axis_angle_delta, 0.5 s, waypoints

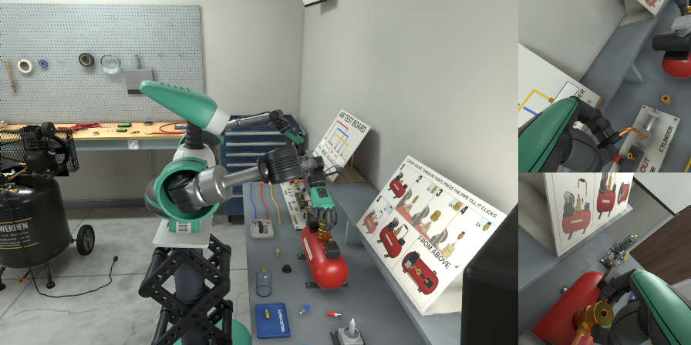R 485 -90 203, -1 0 -100, 17 -98 0, 29, tips 14 24 124, 24 68 126, 5 68 125, -10 40 62, -21 39 55. L 443 352 302, 1 0 -100, -87 50 -1, 8, tips 16 -35 123, 23 -58 125, 6 -58 125, -10 -43 56, -22 -42 51. Base. Camera 184 -1119 818, 6 93 -37, 100 -6 0

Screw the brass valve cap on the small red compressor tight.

right position: 0.1 0.0 0.0; rotation: -0.01 0.00 -1.00 69.1; gripper: 1.4; thumb: 0.4 2.2 -0.6; index: -0.2 -1.2 -0.3; middle: 0.0 -1.0 -0.3; ring: 0.0 0.1 -0.4; little: 0.0 0.0 -0.2
left position: 0.1 -0.1 0.0; rotation: -0.37 0.49 0.79 0.6; gripper: 0.0; thumb: 0.1 -1.2 -0.4; index: -0.1 0.7 -0.2; middle: -0.1 0.6 -0.2; ring: 0.0 0.0 0.0; little: 0.1 0.1 0.0
base: 0.0 0.0 0.0
